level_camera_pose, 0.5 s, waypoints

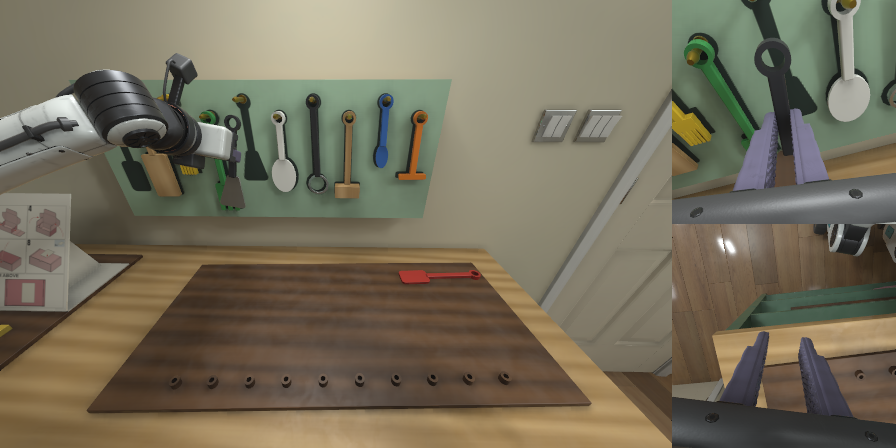R 394 307 88, 0 100 0, -96 0 27, 34. L -238 109 517, -2 38 93, 99 16 -5, 15. Base. Head 16 29. Camera 488, 0 48 88, 100 0 0
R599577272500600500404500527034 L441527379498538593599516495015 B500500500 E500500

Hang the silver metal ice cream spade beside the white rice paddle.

L443516385502526597600500498000
